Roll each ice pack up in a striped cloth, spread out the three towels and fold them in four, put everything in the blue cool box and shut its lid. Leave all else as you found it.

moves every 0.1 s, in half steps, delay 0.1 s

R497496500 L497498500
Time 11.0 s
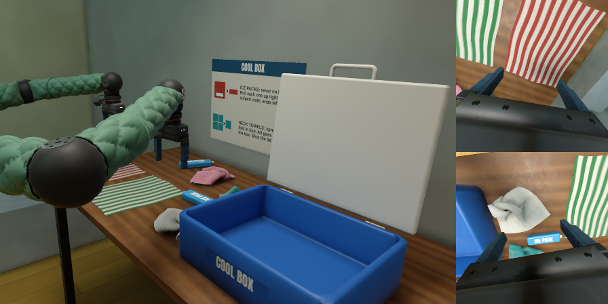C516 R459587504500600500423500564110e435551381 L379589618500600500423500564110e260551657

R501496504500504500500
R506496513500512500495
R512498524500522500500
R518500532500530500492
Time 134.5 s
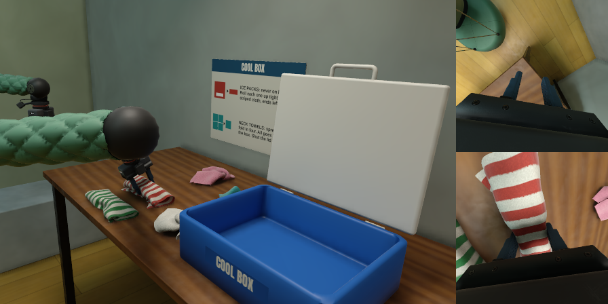C516 R427628552528593525570463561053e450544423 L298598621499600500517500599040e176539650

R479504481488500513500
R480504483486500515500
R480504483486500515500
R481504484486500517500
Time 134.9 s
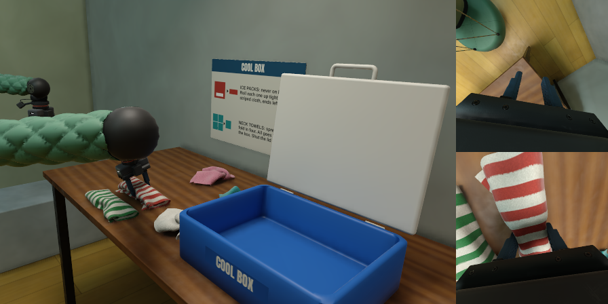C516 R423630549519597517573474563053e450544423 L298598621499600500517500599040e176539650

R484504485486500517500e503494516
R485504486486500517500e503492521
R484504488486500515500
R488504489489500512500
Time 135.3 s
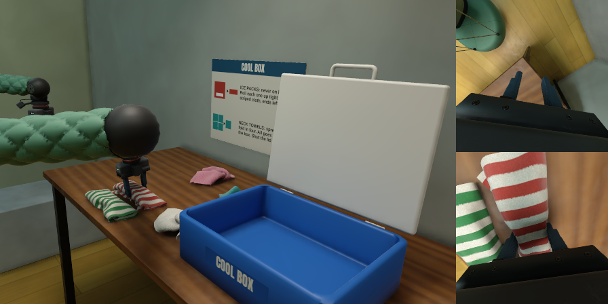C516 R420631546507600507575491565053e450543425 L298598621499600500517500599040e176539650

R491502492492500509500
R495500494
R497500497498500501500
hold
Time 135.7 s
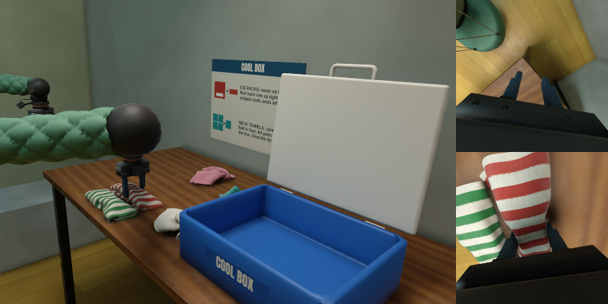C516 R418631544500600500576500566053e450543427 L298599621499600500517500599040e176539650

hold
R499496498
hold
hold
hold
R499496498
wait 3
R499498498500500500519
hold
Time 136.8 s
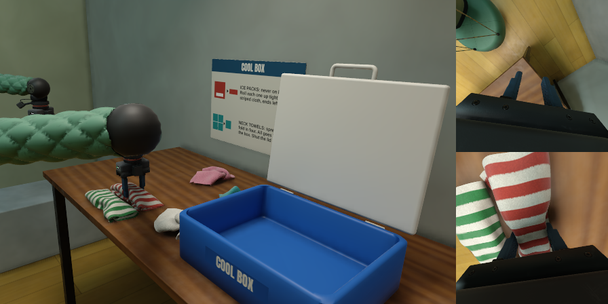C516 R418631544500600500576500565053e450543427 L298598621499600500517500599040e176539650

hold
hold
hold
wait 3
R499486498
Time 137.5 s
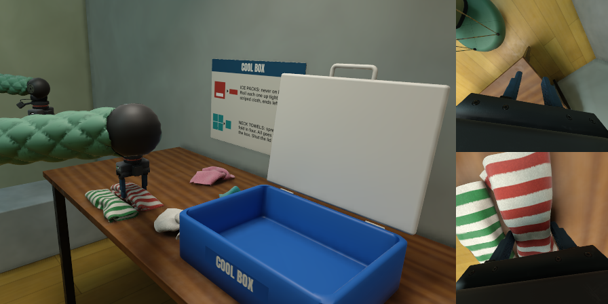C516 R418631544499600500576500565072e450543427 L298598621499600500517500599040e176539650

R500474497
R500460497
R500452497499498498500
R503458497
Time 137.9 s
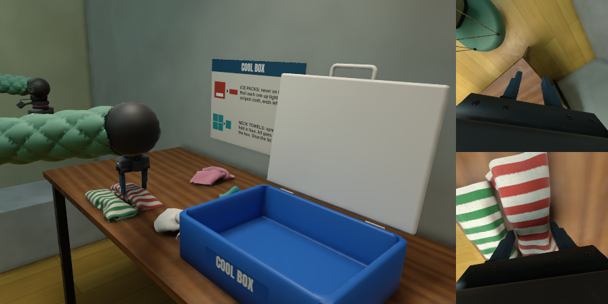C516 R418626544500600500576500565072e450542425 L298598621499600500517500599040e176539650

R506470495500496500494
R515486487500488500500
R527494476502478499489e496506477
R542498463500474500500e494512460
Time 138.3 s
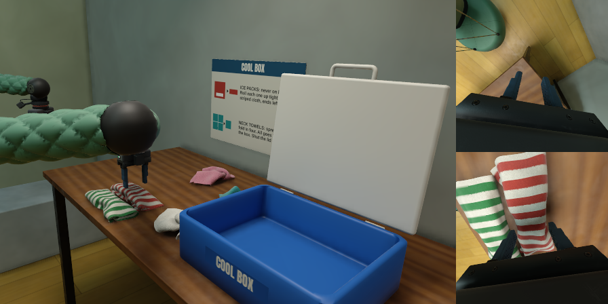C516 R420621542500600500571500570061e449541422 L298599621499600500517500599040e176539650

R559496452500474500496e490516448
R569498445500474500500e487520442
R574498441499474498495
R575498440499474498500
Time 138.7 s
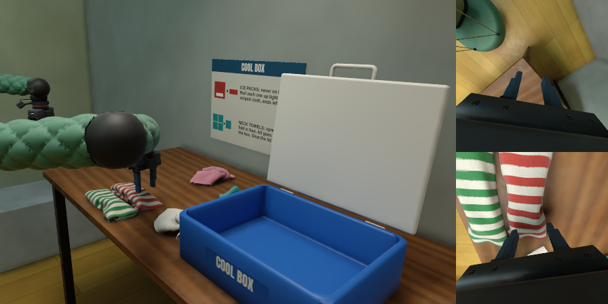C516 R434621532500600500556500583052e447544410 L298598621499600500517500599040e176539650

R569498443500476500495
R563498448500474500500
R553498457499474498496
R538500470499478498500e494504484
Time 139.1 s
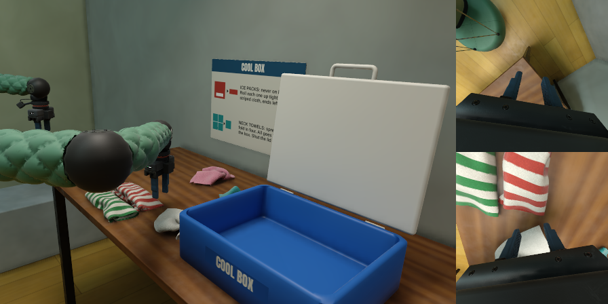C516 R448621521500600500539500592043e443551396 L298598621499600500517500599040e176539650

R524502479500484500500e496498493
R514510488500488500500
R508518491499492498497
R506524492500494497500
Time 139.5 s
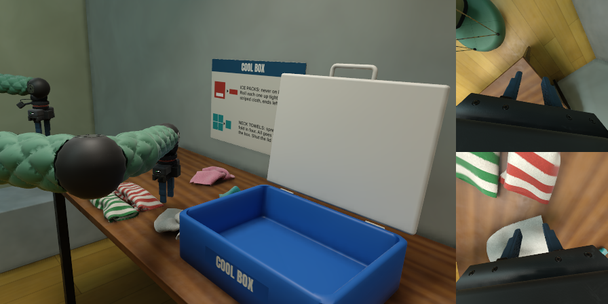C516 R453623517500600500528500596040e441552392 L298598621499600500517500599040e176539650

R503524495502494499500
R500522497500496500500
R499520498
R499518498
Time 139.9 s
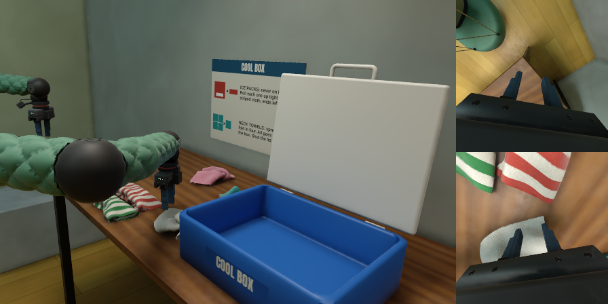C516 R455629516500600500525500597040e441554391 L298598621499600500517500599040e176539650

R497516500
R497510500
R497506500
hold
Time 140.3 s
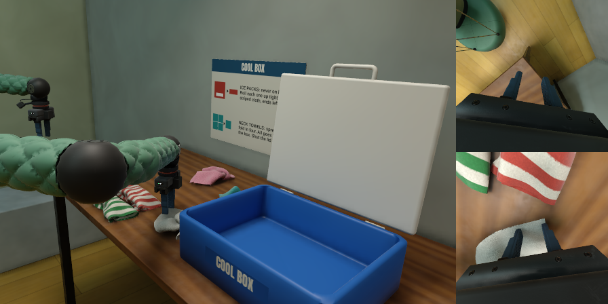C516 R455633516500600500525500597040e441554392 L298598621499600500517500599040e176539650

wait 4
R496496501
hold
hold
hold
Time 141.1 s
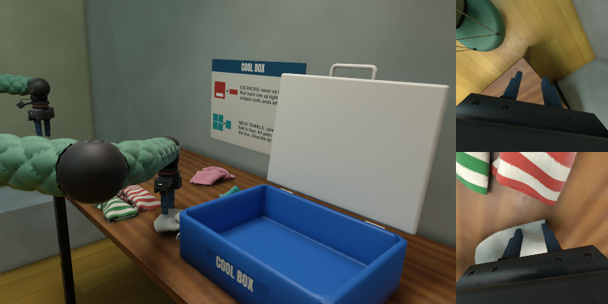C516 R454633516500600500525500597040e441554392 L298598621499600500517500599040e176539650

R497498500
R497500500
R497502500
R499502498
R499502498
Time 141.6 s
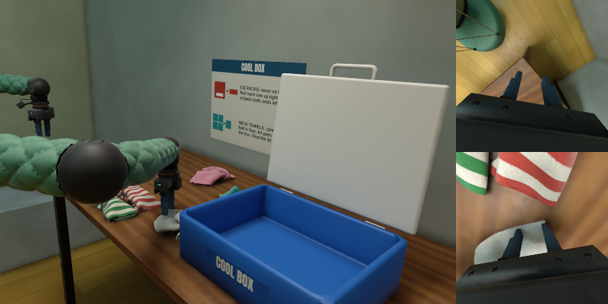C516 R454634516500600500525500597040e441555392 L298598621499600500517500599040e176539650

R497502500
R497502500
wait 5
R497502500500500500492
hold
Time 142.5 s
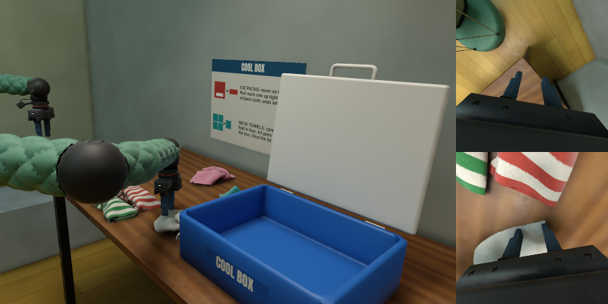C516 R454634516500600500525500597040e441555392 L298598621499600500517500599040e176539650

hold
hold
R499502498500500500497
R499502498500500500497
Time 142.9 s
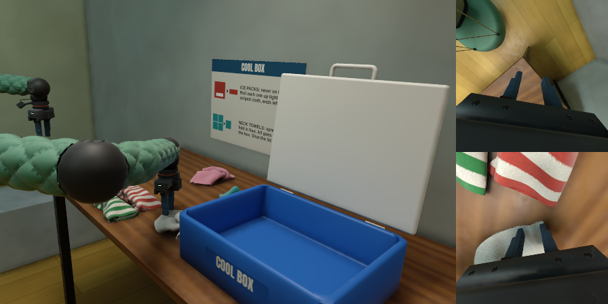C516 R454634516500600500525500597033e441555393 L298598621499600500517500599040e176539650

hold
hold
R497502500502500499493
hold
hold
